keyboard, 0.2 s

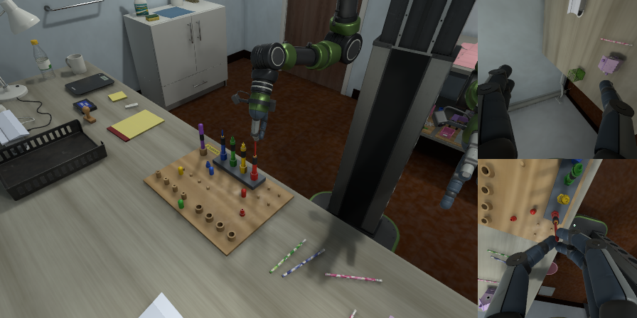R 54 556 766, -2 100 5, 30 -4 95, 0, tips 0 -8 146, 12 7 148, -12 3 146. L 366 369 352, -52 51 -69, 31 86 41, 126, tips 0 75 145, 12 -74 147, -12 -74 147. Base. Camera 775, 0 65 76, 100 1 0

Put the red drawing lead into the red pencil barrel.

R> f3
